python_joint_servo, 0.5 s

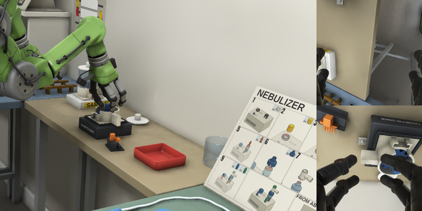R joints -14 -38 62 91 140 111 66, 461 -116 120, 40 4 -92, -3 100 3, 34, tips 18 -25 146, 18 25 146, -18 25 146, -18 -25 147. L joints -10 -23 4 145 136 125 143, 363 145 122, 42 -8 -91, -91 5 -42, 126, tips 18 74 147, 18 -74 147, -18 -74 147, -18 74 147. Torso joints 800. Base. Camera -558 -1338 579, 68 68 -28, 72 -69 9
right.servo_j([-0.249, -0.666, 1.081, 1.589, 2.451, 1.942, 1.149])
right.gripper.move(0.034)
right.move_thumb(0.018, -0.025, 0.146)
right.move_index(0.018, 0.025, 0.146)
right.move_middle(-0.018, 0.025, 0.146)
right.move_ring(-0.018, -0.025, 0.147)
left.servo_j([-0.180, -0.407, 0.062, 2.535, 2.382, 2.179, 2.490])
left.gripper.move(0.126)
left.move_thumb(0.018, 0.074, 0.147)
left.move_index(0.018, -0.074, 0.147)
left.move_middle(-0.018, -0.074, 0.147)
left.move_ring(-0.018, 0.074, 0.147)
torso.move(0.800)
base.move(0.000, 0.000, 0.000)

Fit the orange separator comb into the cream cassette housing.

right.servo_j([-0.183, -0.760, 0.983, 1.686, 2.318, 1.927, 1.490])
right.move_thumb(0.018, -0.026, 0.147)
right.move_middle(-0.018, 0.024, 0.146)
right.move_ring(-0.018, -0.024, 0.146)
